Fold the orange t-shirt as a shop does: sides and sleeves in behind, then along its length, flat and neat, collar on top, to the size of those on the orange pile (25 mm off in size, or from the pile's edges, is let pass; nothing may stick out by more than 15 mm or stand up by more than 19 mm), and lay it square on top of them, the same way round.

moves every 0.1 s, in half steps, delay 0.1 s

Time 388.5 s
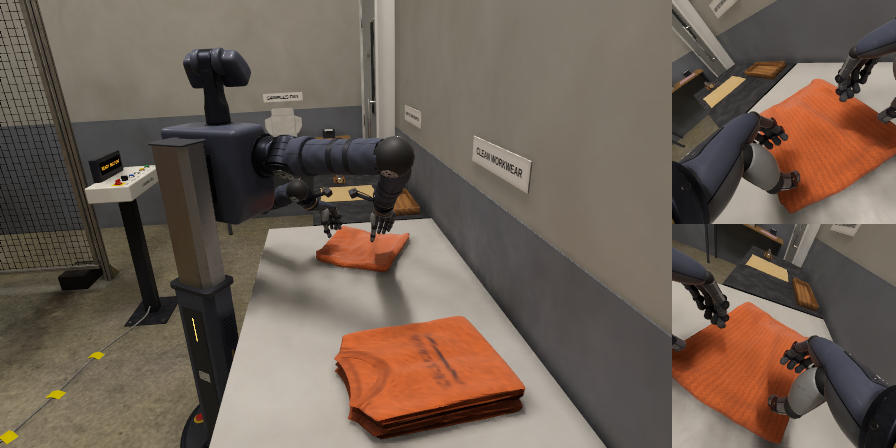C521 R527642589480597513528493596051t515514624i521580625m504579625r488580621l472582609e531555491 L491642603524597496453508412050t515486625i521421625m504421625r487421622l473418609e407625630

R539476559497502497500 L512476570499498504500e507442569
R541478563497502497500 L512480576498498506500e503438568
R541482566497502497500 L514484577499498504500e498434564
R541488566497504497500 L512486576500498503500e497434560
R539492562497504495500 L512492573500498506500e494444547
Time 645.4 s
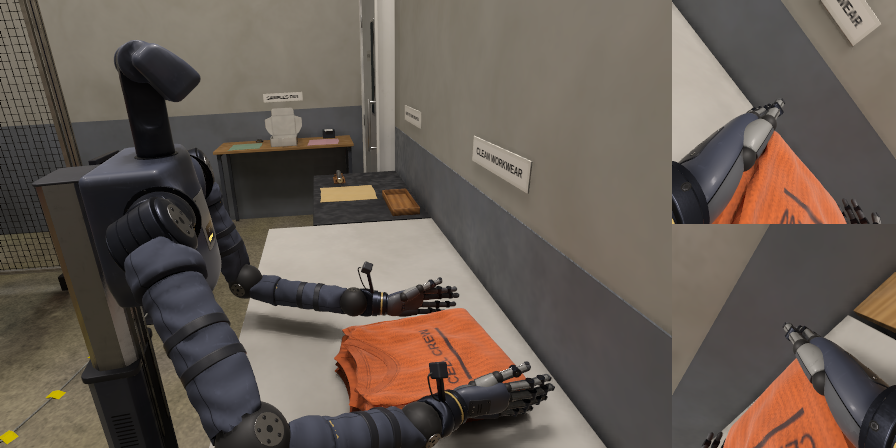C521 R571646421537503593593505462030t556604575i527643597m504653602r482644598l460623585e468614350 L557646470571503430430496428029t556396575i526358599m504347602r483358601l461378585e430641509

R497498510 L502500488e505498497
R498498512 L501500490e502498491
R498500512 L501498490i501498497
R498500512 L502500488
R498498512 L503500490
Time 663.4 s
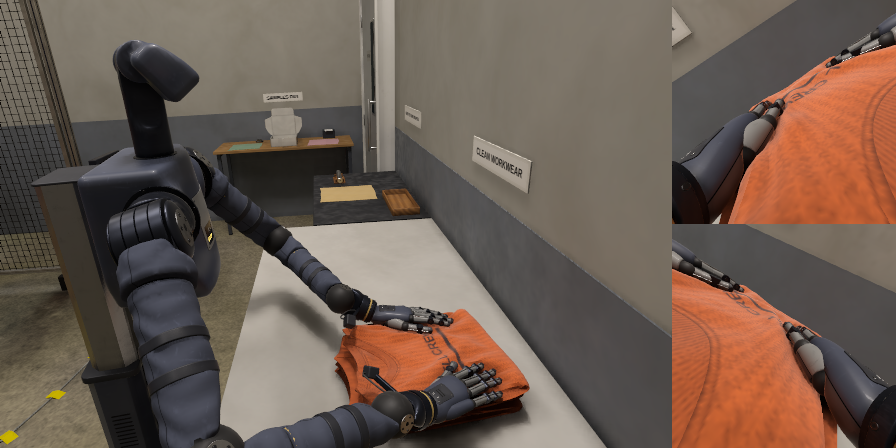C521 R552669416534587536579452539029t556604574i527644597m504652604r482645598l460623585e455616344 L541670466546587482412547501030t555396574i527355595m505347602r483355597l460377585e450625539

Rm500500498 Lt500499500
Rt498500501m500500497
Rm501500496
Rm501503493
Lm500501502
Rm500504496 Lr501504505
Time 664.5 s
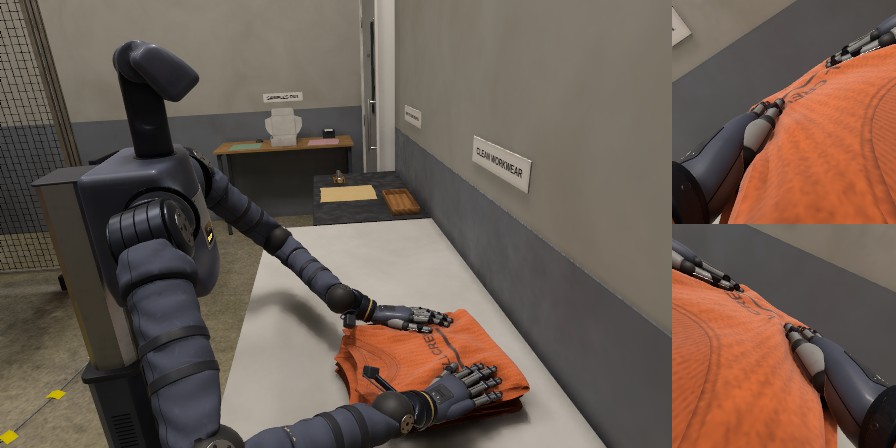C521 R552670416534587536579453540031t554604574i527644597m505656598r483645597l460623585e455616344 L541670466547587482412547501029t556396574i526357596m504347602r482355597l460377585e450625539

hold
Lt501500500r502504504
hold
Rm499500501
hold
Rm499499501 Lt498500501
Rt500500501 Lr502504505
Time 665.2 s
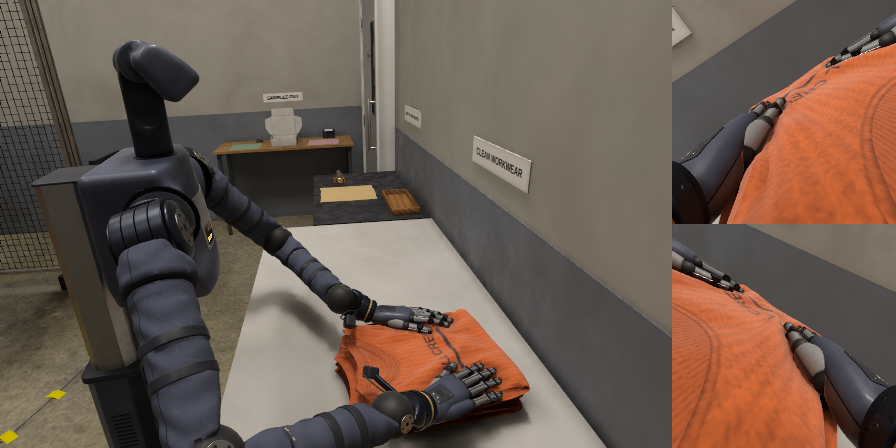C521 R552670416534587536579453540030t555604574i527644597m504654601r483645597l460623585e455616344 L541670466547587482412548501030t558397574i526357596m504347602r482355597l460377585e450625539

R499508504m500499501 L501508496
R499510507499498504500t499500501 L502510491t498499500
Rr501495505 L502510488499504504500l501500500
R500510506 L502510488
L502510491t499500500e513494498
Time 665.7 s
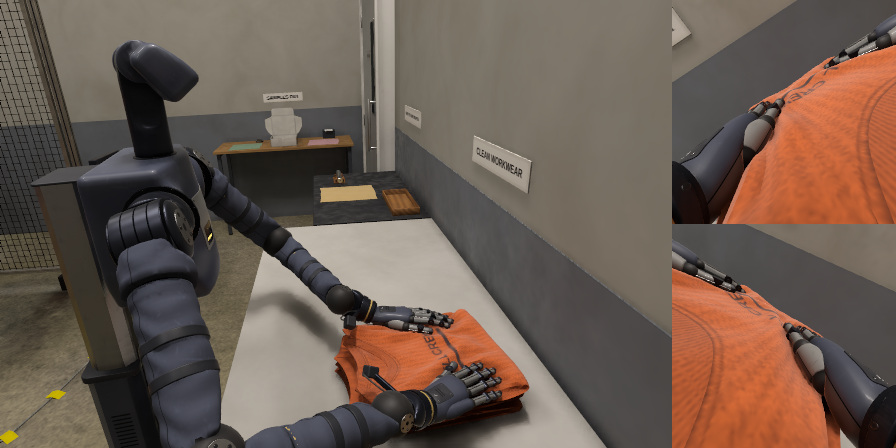C521 R551670417534587537579453540030t555604575i527644597m504654602r482645597l460623585e456616344 L541670465547587482412548501029t555396575i526357596m504347602r482355597l460377585e450625538

R498510506 L501510490502502504500t499500500m501501502
Rt500500499m501499501r502495505 L502508491
R499508507e513488498 L502508488t501500500
Rt501500499e513488498 Lr503505505
L501510493t502500500m501502502
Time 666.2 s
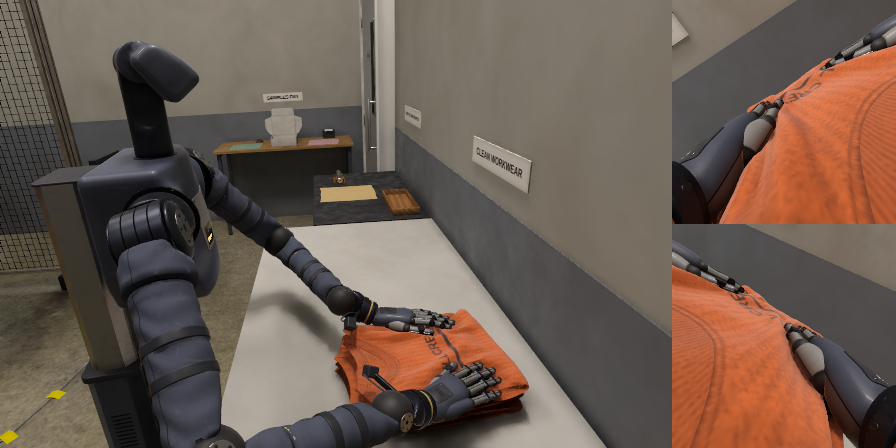C521 R551670417534587537579452539030t554604574i527644597m504653602r482645597l460623585e456616344 L542670464547587482412548502029t554396574i526357596m504346602r482355597l460377585e452624538

Rt500501500r503495506
Lt502501500r502505505
R499510504t498501500
Lt500501500m502502502
Rt499500501
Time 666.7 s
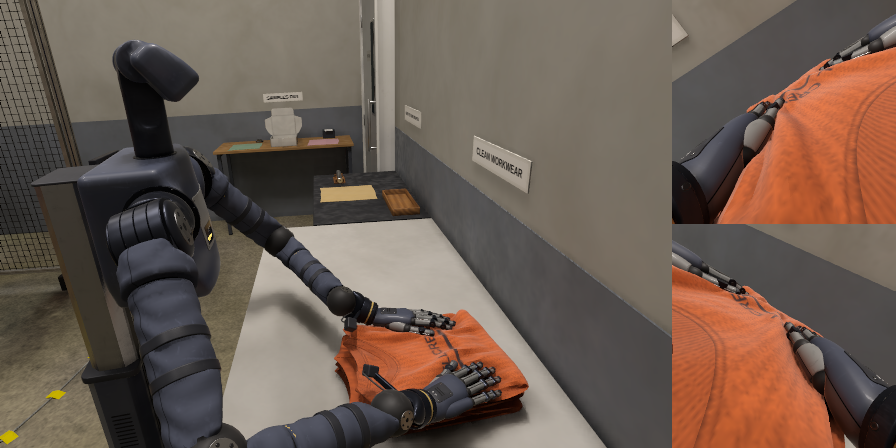C521 R551670417534587537579453539029t554605574i527644597m504653602r482645597l460623585e456616344 L542670463547587482412548502029t556396574i526357596m504347602r483355597l460377585e452624537

Rm501499501
Rt500499501 Lt501500500
Ri500500499 Lt499499500m501502502
Rt501500500
Rr503494507 Lt499500500r501505505
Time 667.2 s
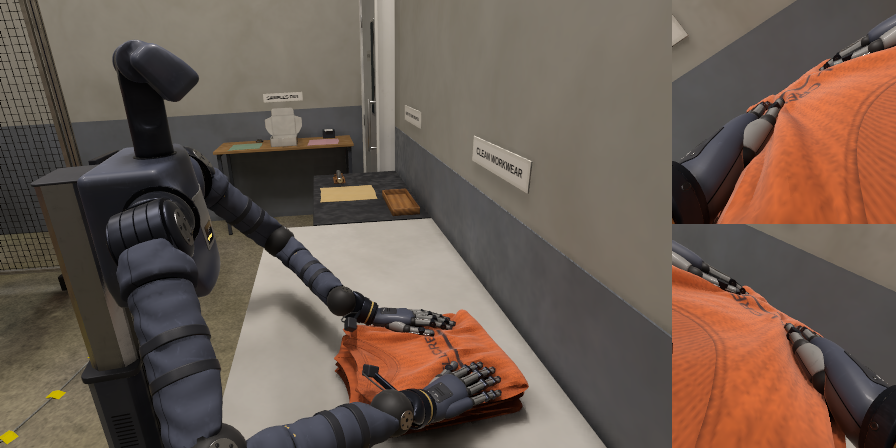C521 R551670417534587537579452539029t553604575i527643597m504653602r482645597l460623585e456616344 L542670463547587482412548502029t556396574i526357596m505347602r483355597l460377585e452624537

Rt502500500 Lm500501502
Ri500500501 Lr501504505
Rt501499500 Lt501500501
Rt501499500r502494506 Lt500500501m500501501
Rt501500500 Lt501500500m500501500
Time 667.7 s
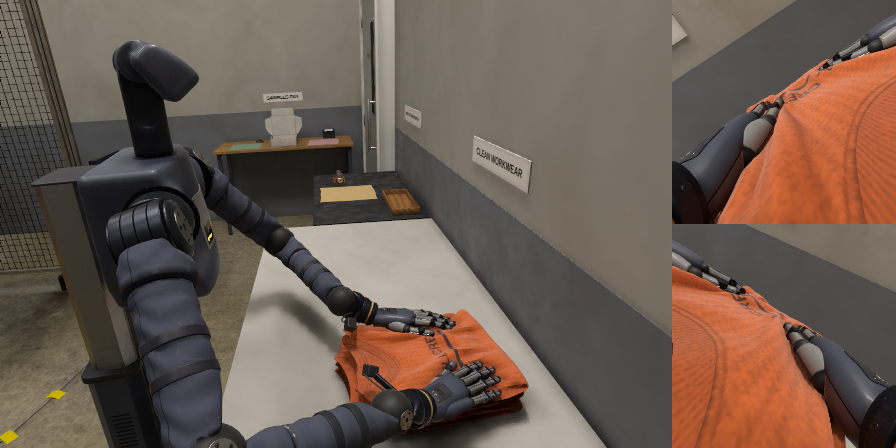C521 R551670417534587537579452539030t555604575i527644597m504653602r483645598l460623585e456616344 L542670463547587482412548502030t555396574i526357596m505346602r482355597l460377585e452624537

Ll501500501
Lm500502501
hold
Lm500502502
R497508503t499500500 L501508496
R497506503 L501506496m500502502r502505505
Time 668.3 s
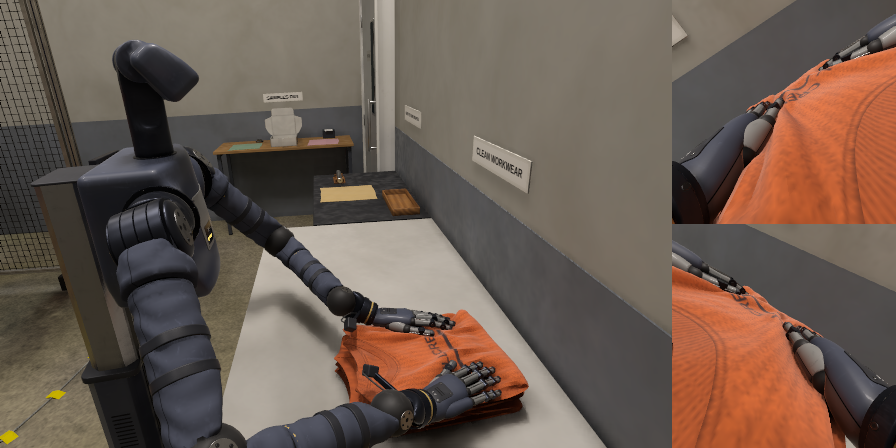C521 R551670417534587537579452539030t556604574i527644597m504653602r483645597l460623585e456616344 L542670463547587482412548502029t556396574i526357596m504347601r482355597l460377585e452624537

R499502504 L501502496
R499496504 L500496497m500501503r502505505l500500499
R500488503 L500488497m500501502
R499480502 L501478498l500500499
R499472502m500500499r501497503 L501472498m500501500r501502502l500500499
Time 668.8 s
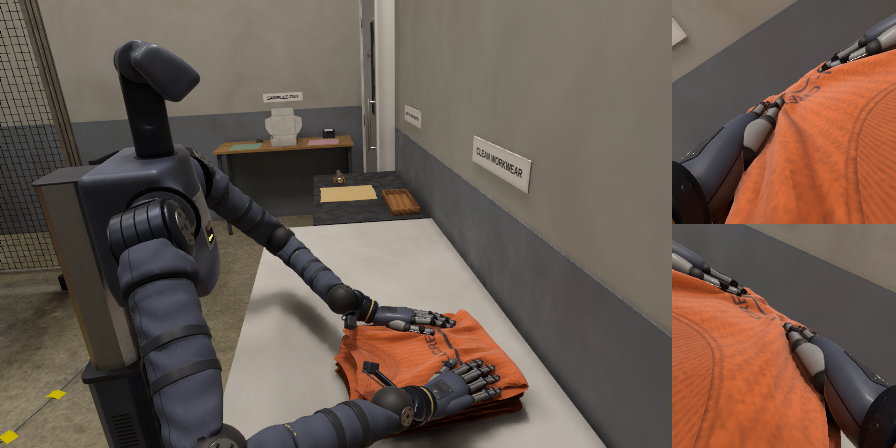C521 R551668418533587536579453540030t555604574i527644597m505653603r483642600l460623585e456615344 L542668463546587482412547502029t556396574i526357596m504347603r483358600l461378587e452624538

R500468503r500499501 L502468501m500501500r500499499l500501500
R502464501m499501499r498504496 L502466501m500496495r499496496l499498497
R501462498r498505495 L502464501r499496496
R500460500 L500460500r499497497e514482512
R498460499 L497460500500500503500e515480513
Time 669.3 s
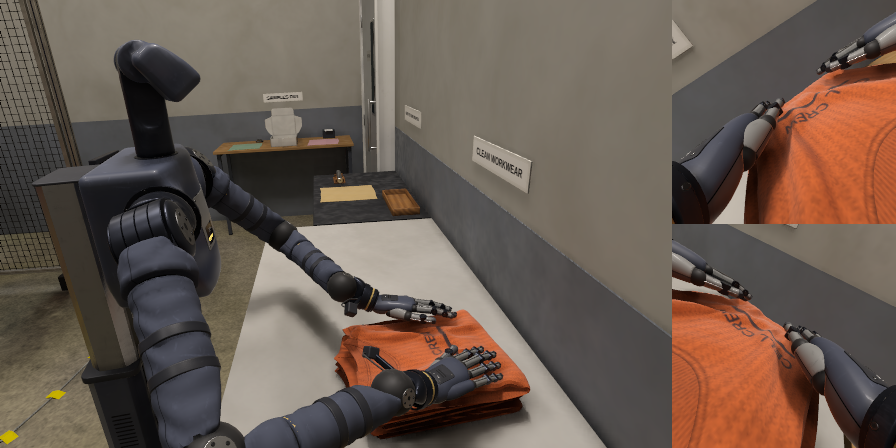C521 R551659418532587536579454540030t555604574i527644597m504654601r483643600l460623585e457611341 L542659463545587482411546502027t556396574i526357596m504351607r483356599l461380589e454621540

R493460496497500503500r500501499 L493460499e512482510
R485460493495500506500 L487458500500498506500
R478458489494500508500 L476456501502496510500
R470458485494502510500e492470475 L467456501504496514500
R465460483491502514500e491466474 L460458500504496517500
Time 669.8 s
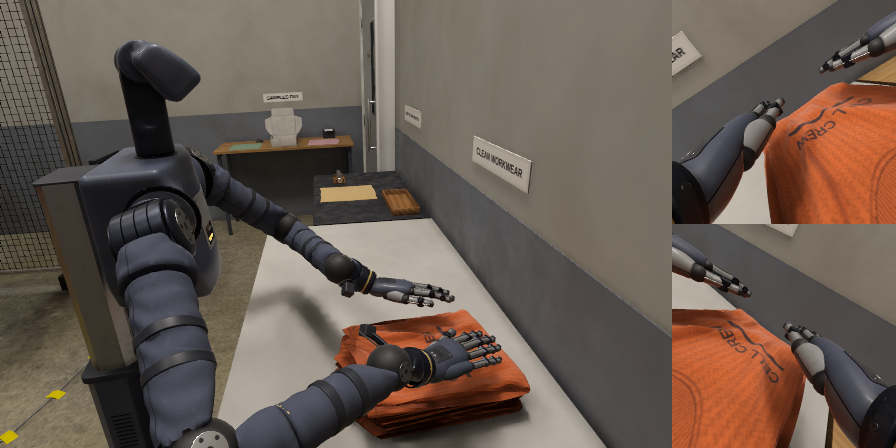C521 R548648416529590533581459542030t555604574i527644597m504653602r482645597l460623585e457605336 L539648463541590483409542501027t556396574i526357596m504350607r483355598l460380588e458616543

R461462481488502514500 L456460502503496518500
R460462479487502515500 L456462502504494519500
R459464481489502517500 L456464502503494521500
R463464482489504517500 L457466501503494521500e518482497
R469466484489504517500 L462470502502494520500
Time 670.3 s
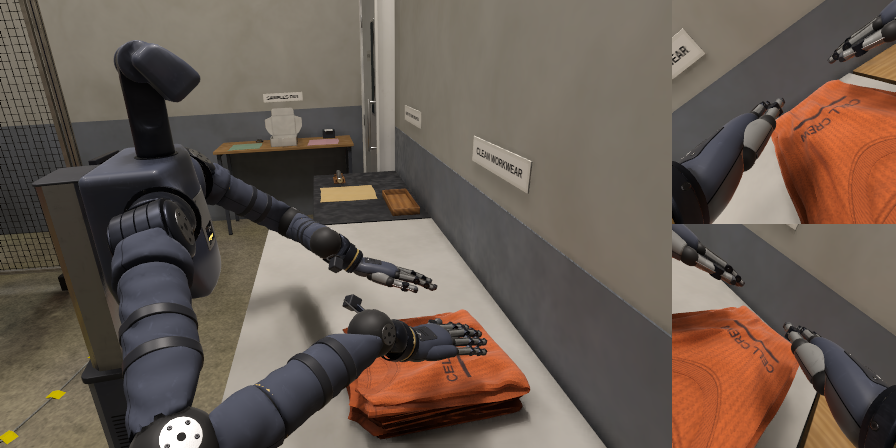C521 R537637410517596523587474543030t555604574i527644597m504653602r482645597l460623585e455593329 L526637463526596487403526498027t556396574i526357596m504350606r483355598l460380588e461612544

R472468487491502516500 L465474502503496518500
R475470489491504516500 L468478504503496518500
R479472490491504516500 L471480504500496518500
R482476490493504515500 L473482504499496517500
R484480491492504512500 L476486506501496514500
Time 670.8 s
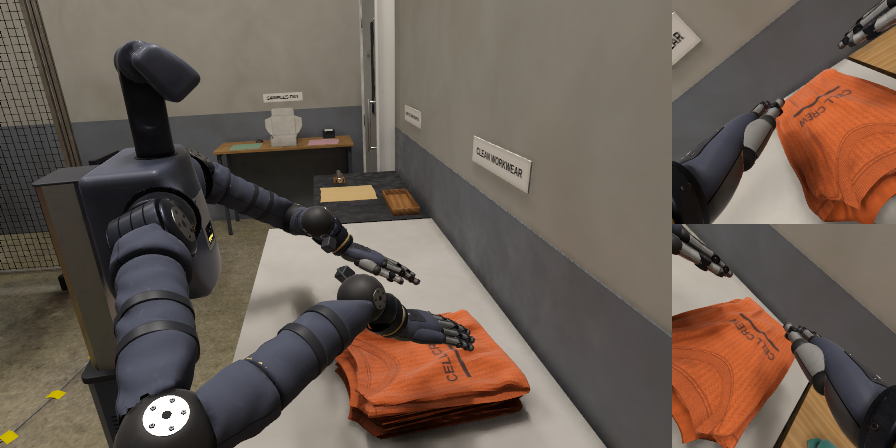C521 R529629406503599514591492541030t555604574i527644597m504653602r482645597l460623585e456585326 L516630464509599489401508493027t556396574i526357596m504350606r483355598l460380588e464609542

R485484493492504512500 L479490503502496513500
R488488495495502509500 L483492501501498511500
R493494499
R499498502499500502500 L499498502
hold
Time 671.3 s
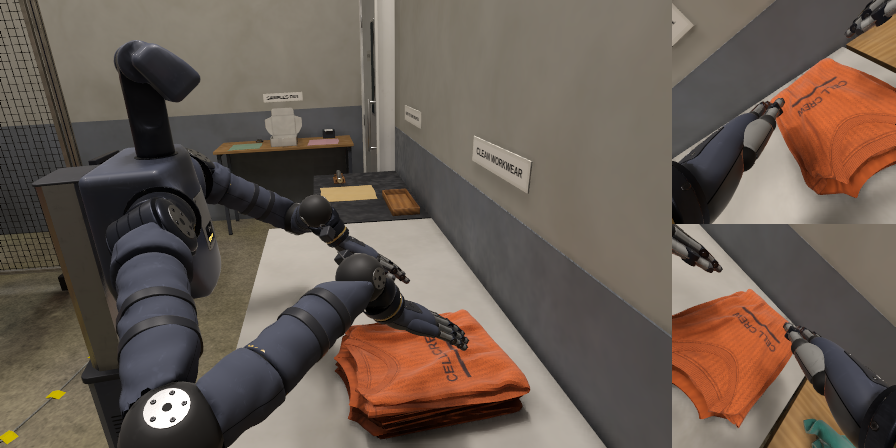C521 R525625404495599509592502538030t555604574i527644597m504653602r482645597l460623585e457583326 L510627465499599490400498491027t556396574i526357596m504350606r483355598l460380588e466609541

R500500500
R503502500501500498500 L503502500
R507504501505500497500 L506504500501500496500
R512508502508500494500 L511504499502502491500
R515510504509500492500 L514506499502502491500
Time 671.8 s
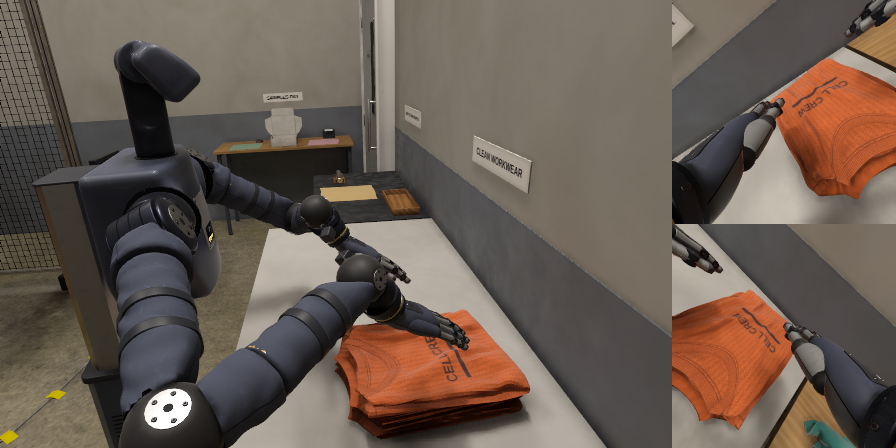C521 R526625405495599510592501538030t555604574i527644597m504653602r482645597l460623585e457584326 L511628465500600490400499491027t556396574i526357596m504350606r483355598l460380588e466609541

R516512506509500492500 L517508499502502491500
R519514506511500491500 L518508497502504488500
R520514507512502489500 L520510498503504487500
R522516508513502490500 L520512498503502487500
R525518508513500490500 L521512497503502487500
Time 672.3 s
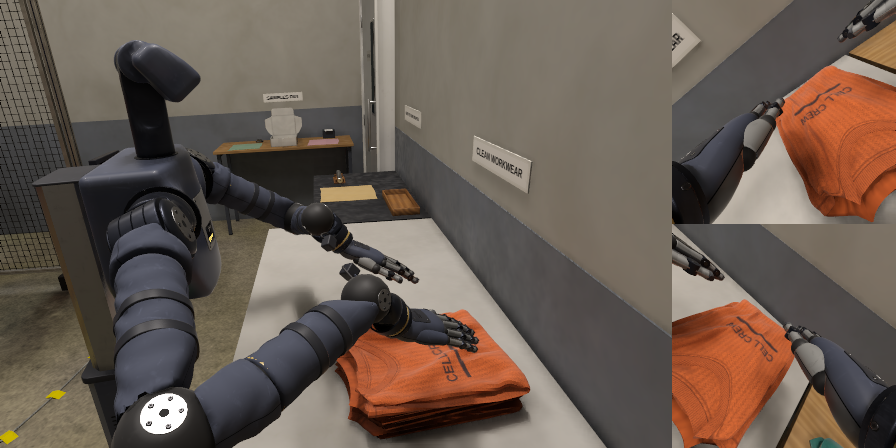C521 R531629406504598520592489538030t555604574i527644597m504653602r482645597l460623585e455585326 L516630465510599493401509494027t556396574i526357596m504350606r483355598l460380588e465609541

R526518506513502490500 L521514497503502487500e500498503
R528520508513502490500 L524516497503504487500
R529520512513502490500 L525518495503504487500
R532520514515504492500 L525520495503502487500
R537520515518506491500 L528522495503502484500
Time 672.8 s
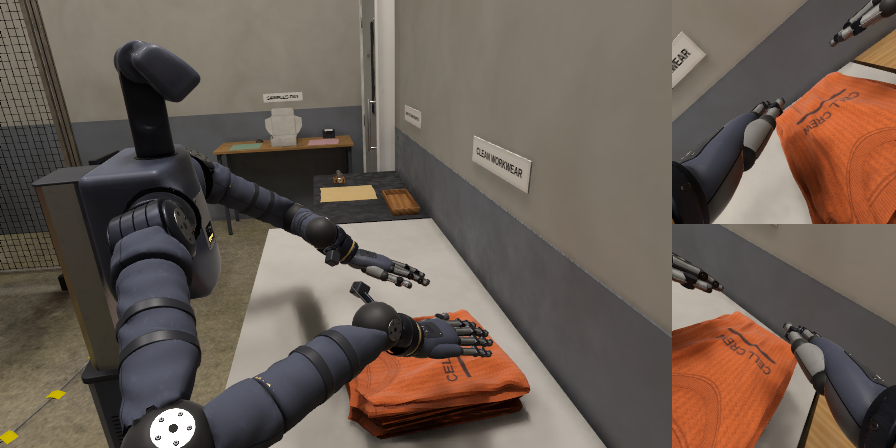C521 R539634409512594532591476534030t555604574i527644597m504653602r482645597l460623585e455591328 L523634464522598496402522497027t556396574i526357596m504350606r483355598l460380588e465609542

R541520516518508491500 L531522495504504483500
R543520518518510491500 L531526495504504485500
R544520519519510493500 L531528495504504485500
R543522521519510493500 L531530495504502485500
R541522519516512493500 L528530495503502487500e499506492
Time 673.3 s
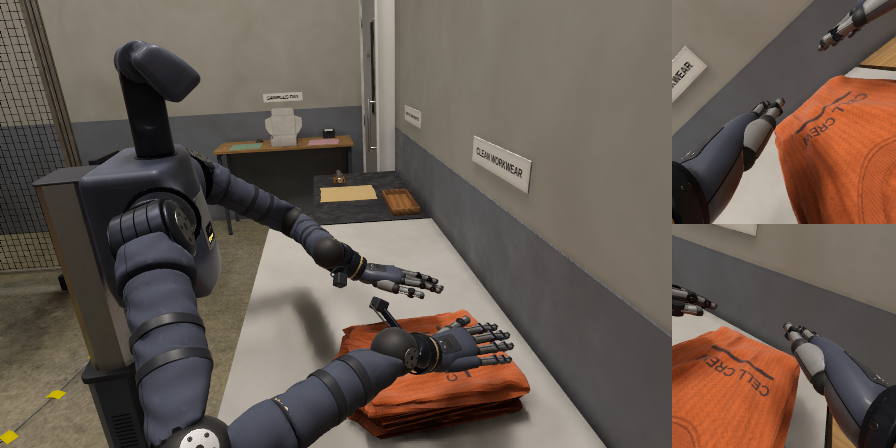C521 R551639415522586547591465522030t555604574i527644597m504653602r482645597l460623585e457604335 L532641462535594499406535502027t556396574i526357596m504350606r483355598l460380588e464611540

R535522517515512494500 L524532494502502488500e499506492
R531524516515510494500 L521532497502502488500
R525526513512508495500 L515534497501502493500
R521526510508506496500 L510532498501502496500
R513526506504504498500 L503534500
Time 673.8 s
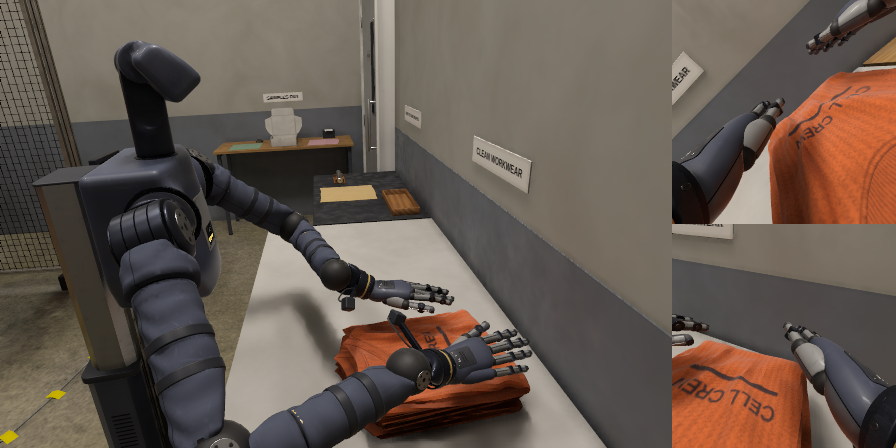C521 R561646420531577556590458508030t555604574i527644597m504653602r482645597l460623585e458616345 L539650461544590501410544504027t556396574i526357596m504350606r483355598l460380588e463614537

R507530504503502500500 L500534500
R502536501 L500534500
R500538500 L500536500e494510492
R500542500 L498534499e495508493
R500540500 L500532500e495508493
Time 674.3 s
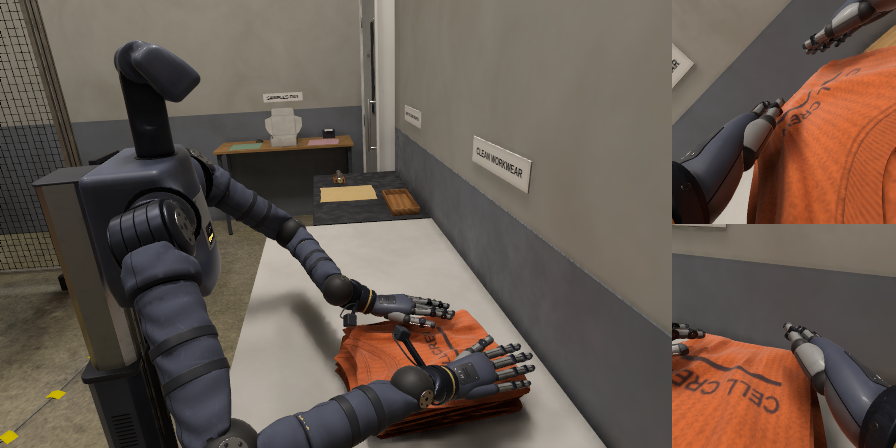C521 R563655421532575558590457505030t555604574i527644597m504653602r482645597l460623585e459619349 L540659461545589501411545505027t556396574i526357596m504350606r483355598l460380588e461617535

R499534502 L500528500e494508492
R499528502 L499524502e494508495
R499526502 L499522502e495508496
R500520503 L500516500e497506495
L500508500e498502496
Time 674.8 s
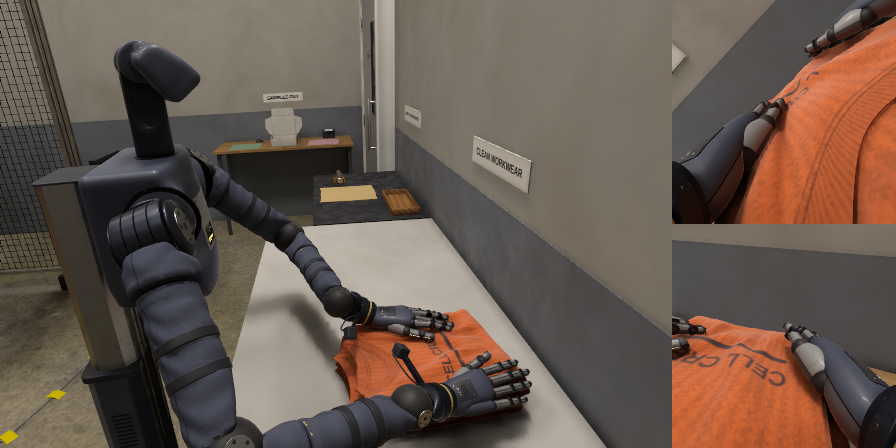C521 R563664421532575558590457505030t555604574i527644597m504653602r482645597l460623585e459621351 L540667461545589501411545505028t556396574i526357596m504350606r483355598l460380588e459620533

R499502502 Lm500496495
Lm500500499
Lm500496494
Lm500499497
Lm500495491
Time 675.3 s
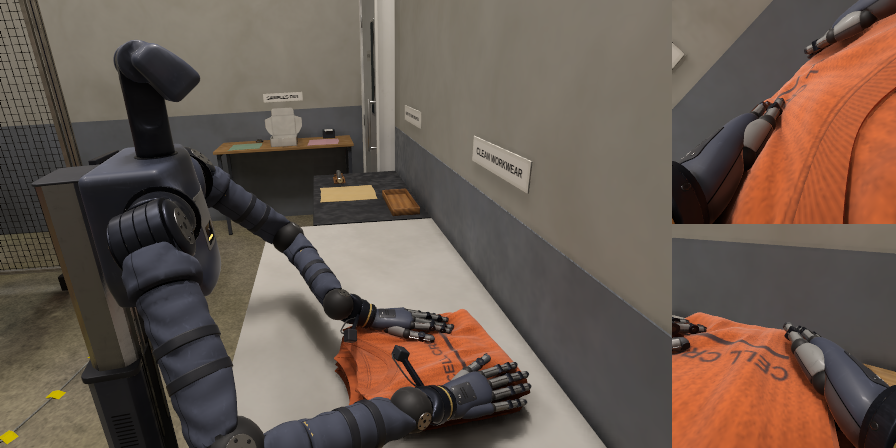C521 R563665421532575558590457505030t555604574i527644597m504654602r483645597l460623585e459621352 L540668461545589501411545505028t556396574i526357596m504349606r483355598l460380588e459620533

Lm500498495
Lm500497494
Lm500499500
Lm500502504
Lm500502503
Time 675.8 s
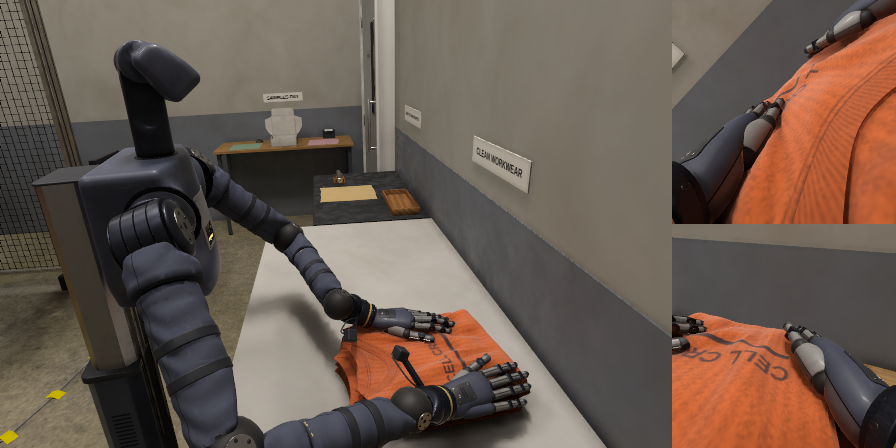C521 R563665421532575558590457505030t555604574i527644597m504654602r483645597l460623585e459621352 L540668461545589501411545505030t556396574i526357596m504345599r483355598l460379588e459620533

Lm500501501
hold
hold
R499500504 L499500502
R496502507498500499500
R497502510 L499500504
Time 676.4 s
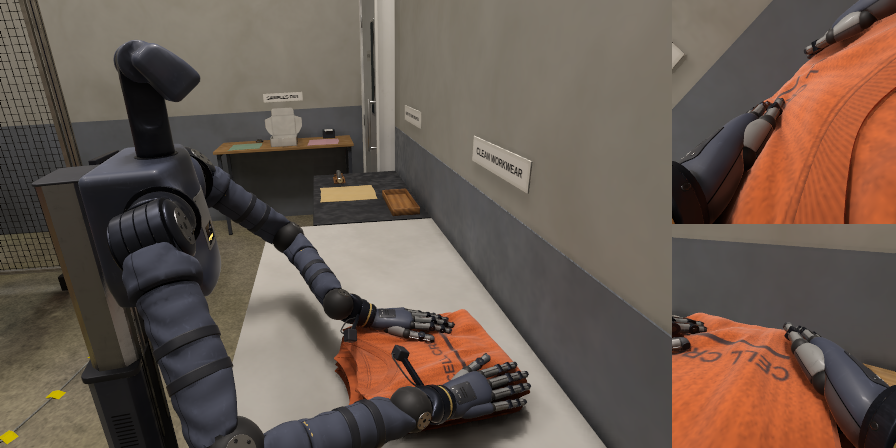C521 R563665422532575558590457505030t555604574i527644597m504654602r483645597l460623585e459621352 L540668461545589501411545505029t556396574i526357596m504347602r483355598l460379588e459620533

R498498514 L499500504
R497500516 L499500504
R497500513r500499500 L498500506
R497498513 L499500507
R497496513 L499500507
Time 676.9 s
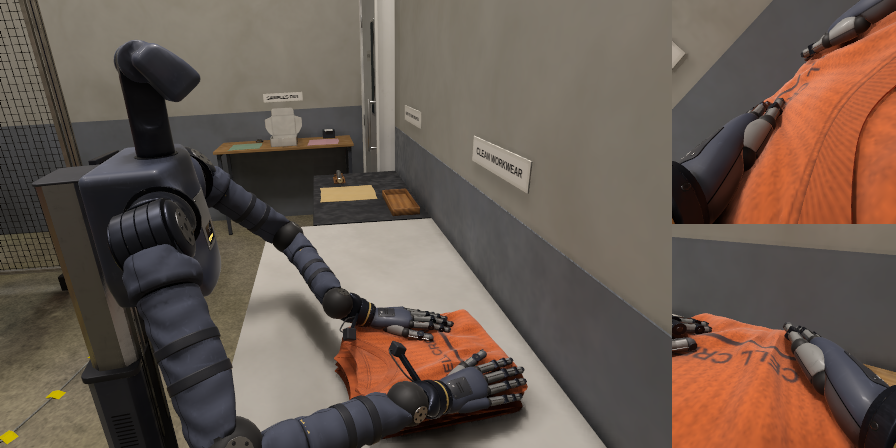C521 R562665425533575557590457505030t555604574i527644597m504654602r482645597l460623585e458624355 L539668462545589501411545505029t556396574i527357596m504347602r483355598l460379588e459620534

R497494510 L499500507
R498494509r500500501
R498494509 L499500504
R499496507 L499500504
R499498504 L499500504
